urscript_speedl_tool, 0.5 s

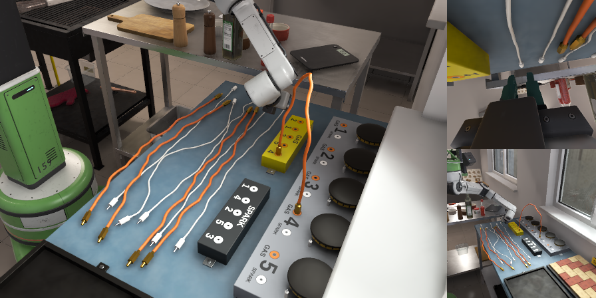R 184 662 1097, 36 62 70, -89 0 45, 20. Base. Camera 721, 0 61 79, 100 -1 0

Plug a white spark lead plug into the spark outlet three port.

speedl(in_tool([-0.017, -0.001, 0.131, 0.04, 0.00, 0.03]), a=5)
rq_move(200)
set_base([0.000, 0.000, 0.000])
